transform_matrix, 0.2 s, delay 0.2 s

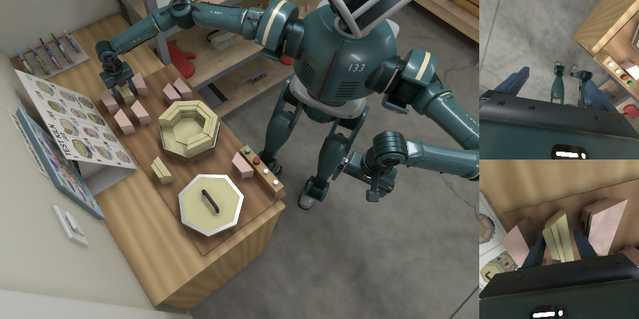R 321 -721 857, 0 0 -100, -91 40 0, 55. L 380 201 1075, 0 0 -100, 0 -100 0, 110. Base. Camera 831 69 1872, -41 -21 -89, -48 88 2
right matrix: -0.405 -0.915 0.005 0.321 -0.915 0.405 -0.001 -0.721 -0.001 -0.005 -1.000 0.857; gripper: 0.055
left matrix: 1.000 0.000 0.000 0.380 0.000 -1.000 0.000 0.201 0.000 0.000 -1.000 1.075; gripper: 0.110
base: 0.000 0.000 0.000

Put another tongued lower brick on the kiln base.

right matrix: -0.405 -0.914 0.005 0.322 -0.915 0.405 -0.001 -0.721 -0.002 -0.005 -1.000 0.857; gripper: 0.029
left matrix: 1.000 0.001 0.000 0.380 0.001 -1.000 0.000 0.201 0.000 0.000 -1.000 1.075
